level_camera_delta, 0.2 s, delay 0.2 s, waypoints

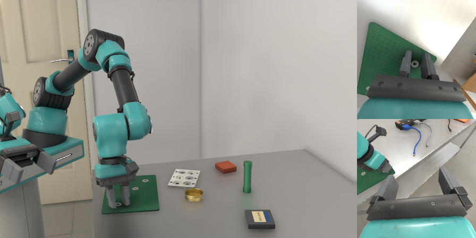R -352 385 892, 80 35 -49, -45 -18 -87, 94. L -164 504 953, 11 96 -24, -91 0 -43, 25. Camera 1375, 0 28 96, 100 2 0

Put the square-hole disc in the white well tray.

R500500500 L500502500500499500491
